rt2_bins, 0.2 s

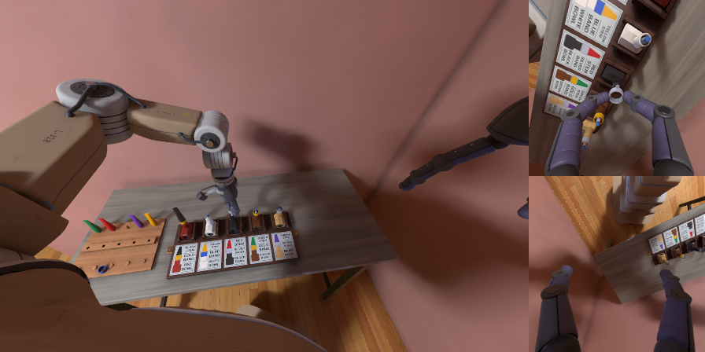R 345 -193 448, 0 0 -100, 0 100 0, 126, tips 0 -74 146, 0 74 147. L 385 261 132, 0 0 -100, 53 85 0, 17, tips 0 16 146, 0 -17 146. Base. Head 20 45. Camera 93 29 652, 66 24 -71, 34 -94 0

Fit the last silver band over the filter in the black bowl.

0 128 128 128 128 128 128 0 128 128 128 128 128 128 128 129 121 128 128 128 251 128 128 128 128 128 128 128 128 128 128 128
